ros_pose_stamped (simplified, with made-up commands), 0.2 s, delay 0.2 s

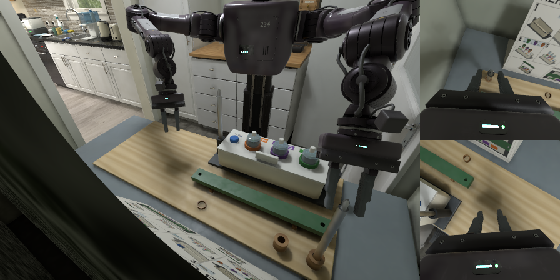R 521 -218 147, 41 19 -89, 42 -91 0, 31. L 767 276 226, 58 -1 -81, -2 -100 0, 36. Base. Camera 1050 148 549, -74 -31 -60, -34 94 -6
right_pose: {position: {x: 0.5207, y: -0.2181, z: 0.1472}, orientation: {x: -0.950, y: -0.209, z: -0.227, w: 0.051}}
right_gripper: {position: 0.0312}
left_pose: {position: {x: 0.7669, y: 0.2762, z: 0.2264}, orientation: {x: 0.952, y: -0.010, z: 0.305, w: 0.003}}
left_gripper: {position: 0.0359}
base: {forward: 0.0000, left: 0.0000, turn_left: 0.000}

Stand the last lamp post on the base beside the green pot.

right_pose: {position: {x: 0.5206, y: -0.2182, z: 0.1472}, orientation: {x: -0.950, y: -0.209, z: -0.227, w: 0.051}}
left_pose: {position: {x: 0.7700, y: 0.2733, z: 0.2062}, orientation: {x: 0.951, y: -0.009, z: 0.310, w: 0.001}}
